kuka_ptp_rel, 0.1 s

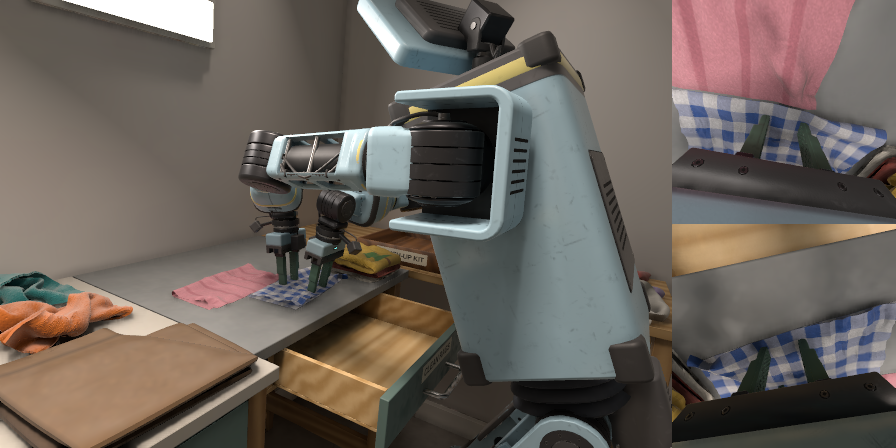R joints 92 20 -89 105 60 -87 80, 448 -31 836, 17 2 -98, -9 100 0, 40. L joints 110 -1 -111 60 104 -73 -116, 533 -19 836, -12 -2 -99, 10 -99 0, 40. Torso joints 436. Base. Camera -157 792 1192, 55 -81 -19, -82 -57 7

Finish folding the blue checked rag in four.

R: PTP_REL {A1 0.07, A2 0.05, A3 0.06, A4 0.05, A5 0.08, A6 -0.06, A7 -0.03}
L: PTP_REL {A1 -0.38, A2 -0.14, A3 -0.05, A4 -0.37, A5 -0.20, A6 0.15, A7 -0.16}
